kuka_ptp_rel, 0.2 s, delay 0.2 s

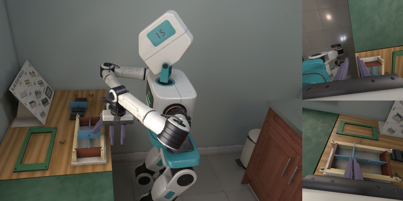R joints 92 13 -93 122 -125 99 106, 435 3 120, 61 1 -79, 2 -100 0, 3. L joints 148 57 -122 126 -55 87 151, 325 228 229, 2 -5 -100, 100 2 2, 34. Torso joints 324. Base. Camera 372 1125 1004, -18 -84 -52, -98 16 7

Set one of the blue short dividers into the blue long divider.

R: PTP_REL {A1 -0.34, A2 -0.07, A3 -0.40, A4 -0.03, A5 -0.50, A6 -0.15, A7 0.19}
R: GRIP(0.1)
